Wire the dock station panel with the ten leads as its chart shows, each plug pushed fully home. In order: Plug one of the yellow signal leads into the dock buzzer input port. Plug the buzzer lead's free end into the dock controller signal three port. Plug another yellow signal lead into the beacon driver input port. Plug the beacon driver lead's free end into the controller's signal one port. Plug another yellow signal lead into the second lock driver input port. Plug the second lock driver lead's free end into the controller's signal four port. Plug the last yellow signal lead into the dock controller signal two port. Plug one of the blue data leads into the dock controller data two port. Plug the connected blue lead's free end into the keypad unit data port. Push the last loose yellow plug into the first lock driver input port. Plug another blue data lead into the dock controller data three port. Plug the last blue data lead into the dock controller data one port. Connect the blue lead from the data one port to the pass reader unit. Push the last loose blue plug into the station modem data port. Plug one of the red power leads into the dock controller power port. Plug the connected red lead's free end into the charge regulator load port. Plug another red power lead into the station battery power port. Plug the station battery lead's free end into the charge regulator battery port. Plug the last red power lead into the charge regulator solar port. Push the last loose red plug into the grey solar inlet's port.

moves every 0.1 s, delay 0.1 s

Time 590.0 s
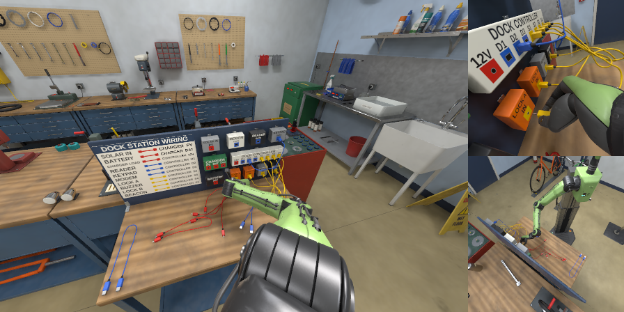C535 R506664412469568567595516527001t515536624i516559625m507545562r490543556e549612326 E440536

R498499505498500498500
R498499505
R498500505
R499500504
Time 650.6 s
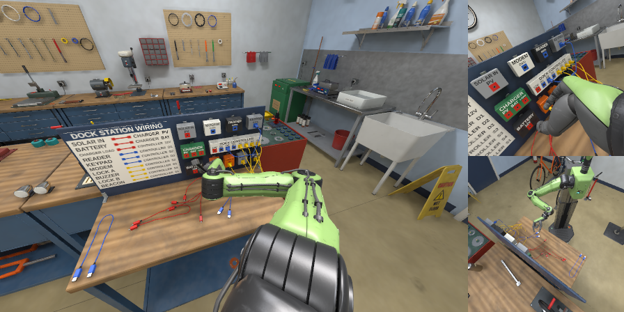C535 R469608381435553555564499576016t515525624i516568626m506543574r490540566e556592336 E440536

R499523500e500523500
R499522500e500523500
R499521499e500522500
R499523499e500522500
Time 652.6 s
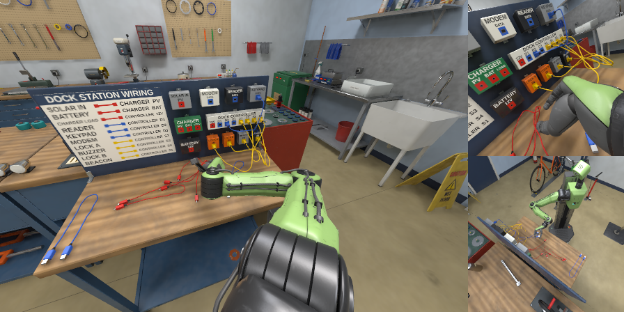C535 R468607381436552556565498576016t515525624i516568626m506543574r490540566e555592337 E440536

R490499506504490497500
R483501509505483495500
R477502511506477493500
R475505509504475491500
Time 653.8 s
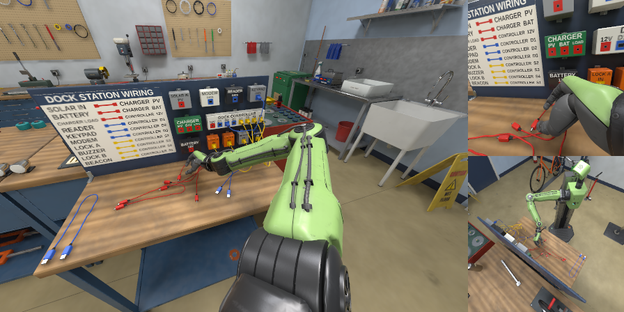C535 R447614386431572500475476594016t515525624i516568626m506543574r490540566e552556346 E440536

R501501501506475490500
R504499502505475491500
R508497501504475492500
R512495501503476494500
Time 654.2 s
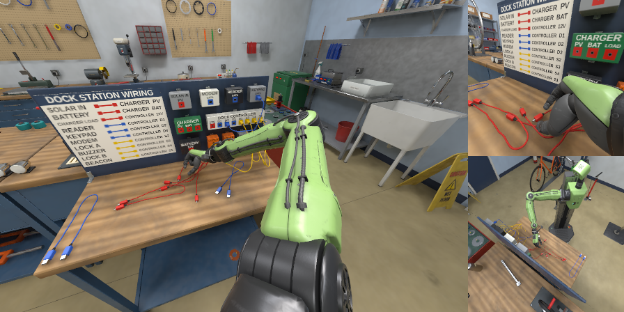C535 R448616386446583483438475575016t515525624i516568626m506543574r490540566e547548347 E440536

R517493501502477495500
R522493501499479496500
R526492502497482497500
R533492504493486498500
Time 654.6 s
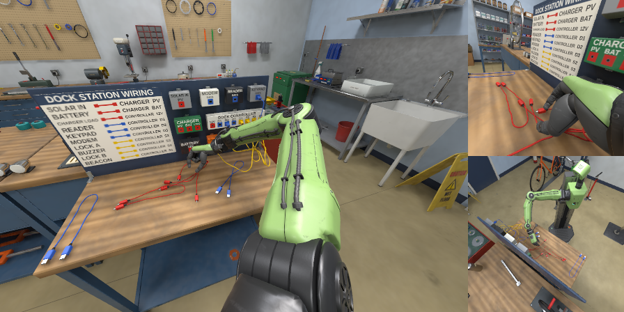C535 R456613386461587469415479548016t515525624i516568626m506543574r490540566e544544348 E440536

R541494506488491499500
R549502507482500501500
R554511507478508502500
R553524503478512501500
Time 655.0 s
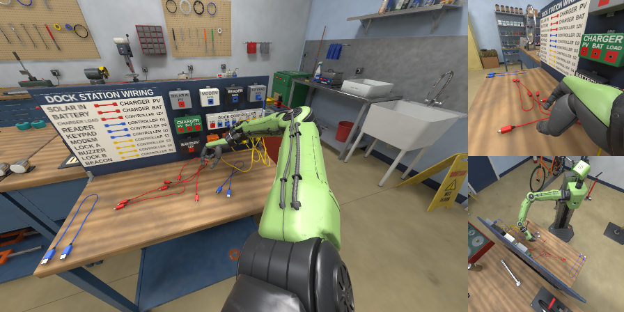C535 R474611388466580450409486540016t515525624i516568626m506543574r490540566e546548348 E440536

R546535498481513500500
R528535494488510500500
R511528493495507499500
R502515495499503499500
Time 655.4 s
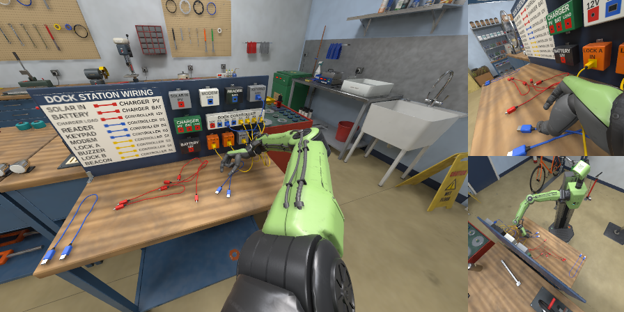C535 R492623388455564438418498557016t515525624i516568626m506543574r490540566e554562345 E440536

hold
hold
R500500500
hold
R499500498
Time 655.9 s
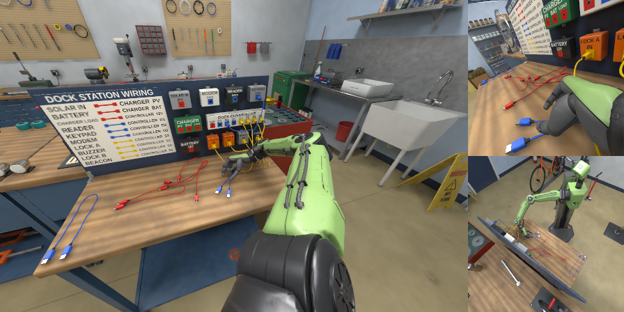C535 R492627387454564438419499559016t515525624i516568626m506543574r490540566e555563344 E440536

R493502491500497500500
R487504482501493499500
R483507478501492498500
R483509477502493498500
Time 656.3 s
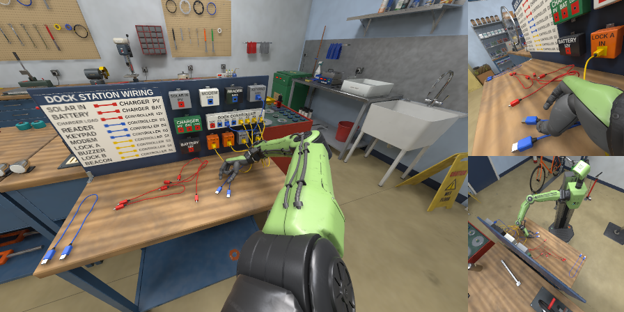C535 R489628381459565436415499553016t515525624i516568626m506543574r490540566e555562345 E440536

R488510482502496499500
R493510489502499499500
R497509495502500499500
R499506498502501499500
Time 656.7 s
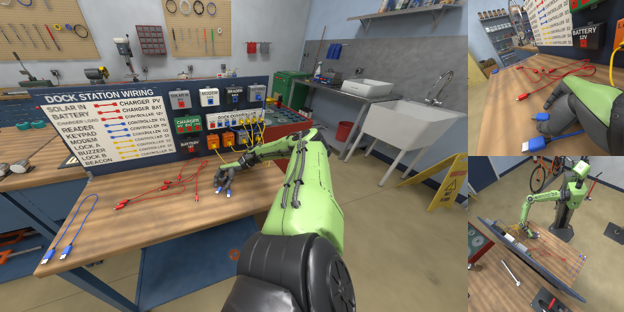C535 R484633375464567435413500549016t515525624i516568626m506543574r490540566e554561345 E440536

R500503499
R500501500
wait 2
Rt499504500i500494500
Rt499505500
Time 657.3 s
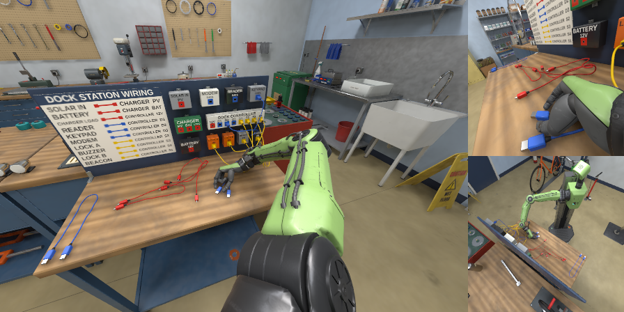C535 R484634375464568436413500549015t516525624i516568626m506543574r490540566e554561345 E440536

Rt499505500i500493500
Rt499505500i500493500
Rt499505500i500493500
Rt499505500i501492500
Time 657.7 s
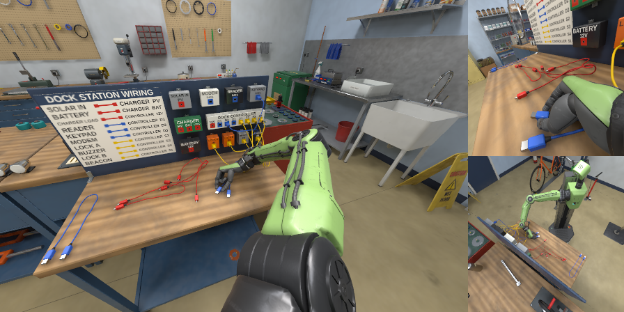C535 R484634375464568436413500549006t516531625i516561626m506543574r490540566e554561345 E440536

Rt499505499i501492498
Rt501516495i503482493m501500498r500500498
Rt502526489i505474487m501500497r500500497
Rt502530487i505472485m500500497r500500497
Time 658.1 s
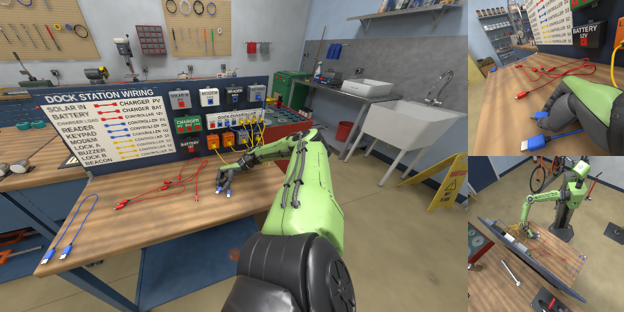C535 R484634375464568437413500549004t516531625i516557626m506543573r490540565e554561345 E440536

Rt502526489i505476488m500500497r500500497
Rt500517494i503483493m500500497r500500497
Rt500513496i502487495m500500497r500500497
Rm500500497r500500497
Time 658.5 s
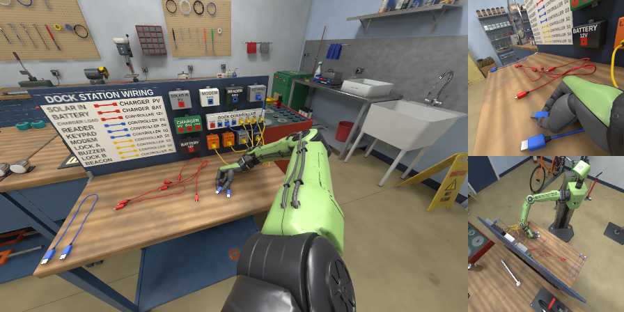C535 R484634375464568436413500549003t516532624i516557626m506543569r490540561e554561345 E440536

Rm500500497r500501497
Rt500516495i503484494m500500497
Rt501521493i504479492m500500497r500501498
Rt501522492i504479491r500501498
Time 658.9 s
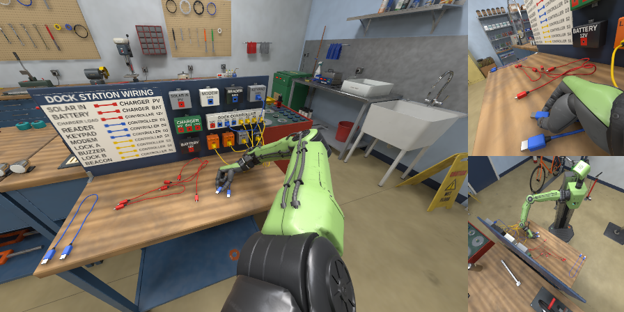C535 R484634375464568436413500549004t516532624i516558626m506544565r490541558e554561345 E440536

Ri502478491m500501498
Rr500501499
Rm500501499r500501499
Rt502522492i499478490
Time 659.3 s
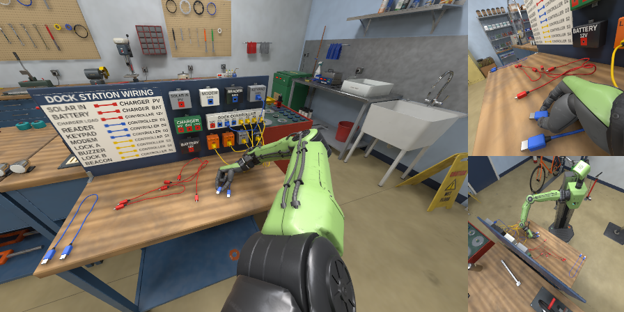C535 R484634375464568436413500549003t516533624i522557626m506545563r490542556e554561345 E440536

Rt503526490i499473487
Rt505530487i501469484
Rt505534484i504466481
Rt505533485i506468483
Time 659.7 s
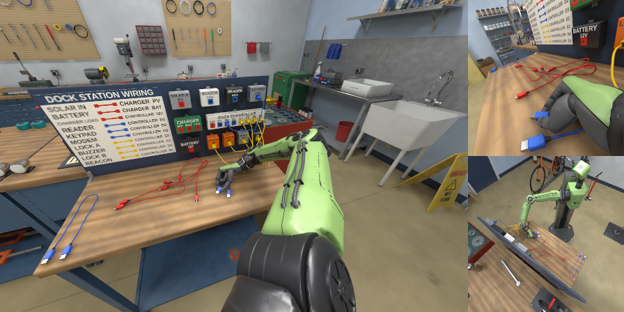C535 R484634375464568436413500549003t516533624i516557626m506545563r490543555e554561345 E440536

Rt504525490i505475489m500501499r500501500
Rt502514496i502486495m500500499
Rt500501500i501499500m500499500r500499500
Rt499499500i500501500m500499501r500499500
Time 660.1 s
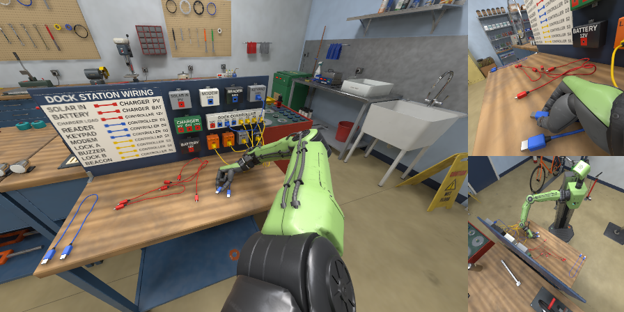C535 R484634375464568437413500549004t517532624i516557626m507545562r490544555e554561345 E440536

Rt499498500i500503500
Rt499497499i499503499
Rt499494499i499509499m500500502r500499502
Rt499493499i499510499m500499505r500499505
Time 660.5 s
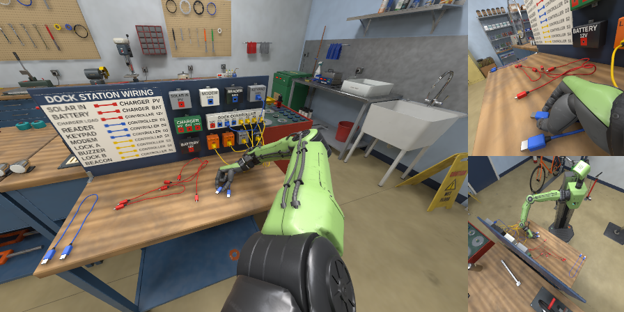C535 R484634375464568437413500549009t516529624i516560626m507544563r490543555e554561345 E440536

Rt499496500i499510499m500499504r500498508
Rt499498501i499506500m500499507r500498506
Rt499505500i500497500m500500507r500499506
Rt500515497i502484497m500500503r500500501
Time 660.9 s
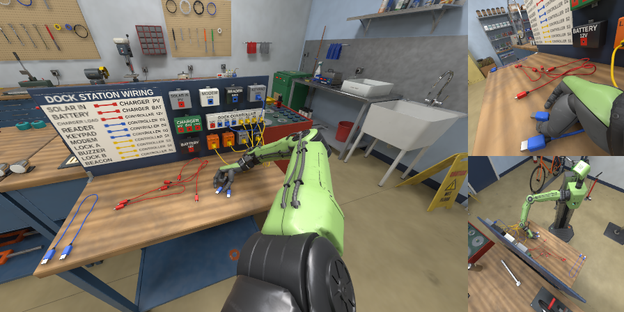C535 R484634375464568437413500549018t516524624i515571625m507543570r490540563e554561345 E440536

Rt501521494i503478494m500500498r500501498
Rt501518495i503482495r500500497
Rt501508498i501493498m500500497r500500497
Rt500499501i500502501m500500497r500500497
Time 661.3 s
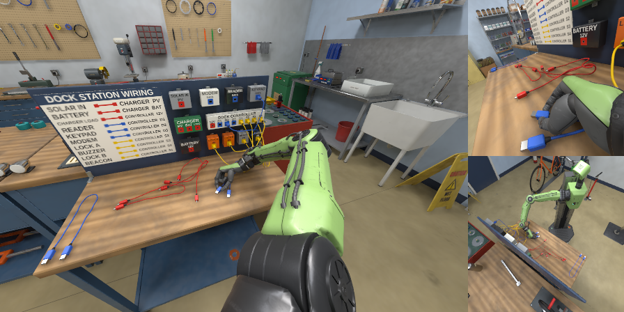C535 R484634375464568437413500549003t516534623i516560623m507543570r490540562e554561345 E440536

Rt499497501i499503501m500500497
Rt500497501m500501498r500501498
Rt500499500i500500501m500501500r500501500
Rt500497500i500502500m500500502r500500501
R500500499t499495501i499504501m499500505r500499506
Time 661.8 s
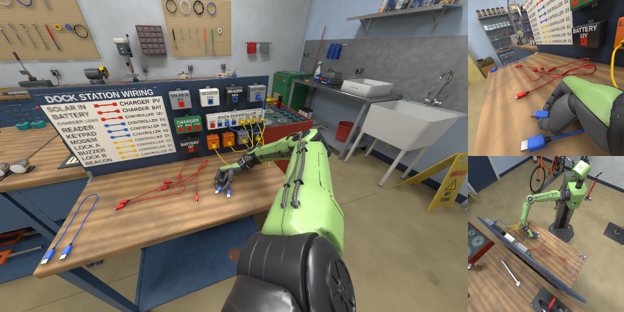C535 R484634375464568437413500549007t516532624i516563625m507544567r490541559e554561345 E440536

Rt499494501
Rt499494501m500501504r500500505
Ri500502500m500500502r500500502
Rm500500502
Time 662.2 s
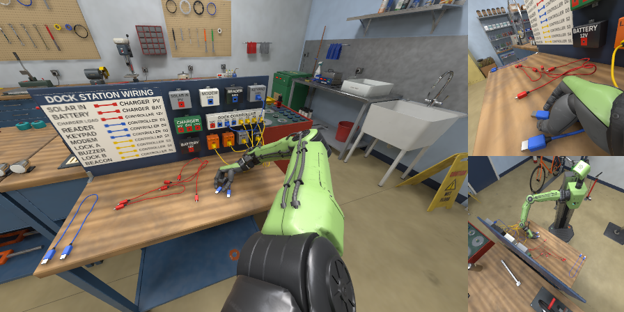C535 R484634375464568436413500549014t516526624i515566626m506544572r490540566e554561345 E440536

Rt499503500i500496500m500500502
Rt499505500
Rt499506500i500495500
Rt499505500i500494500
Rt499505500i501494500
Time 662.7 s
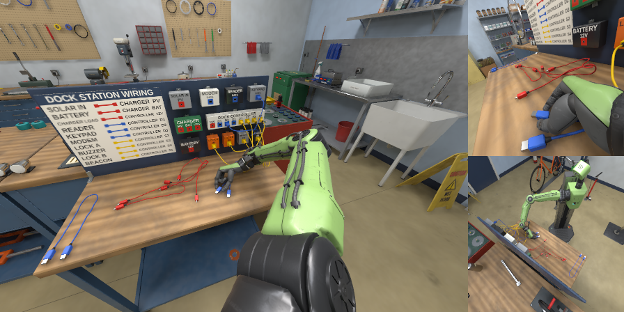C535 R484634375464568436413500549009t516529625i515563626m506544574r490540566e554561345 E440536

Rt499505500i501493500
Rt499504499i501495499
Rt500515495i502485494m500500498r500500498
Rt501525490i504475488m500500497r500500497
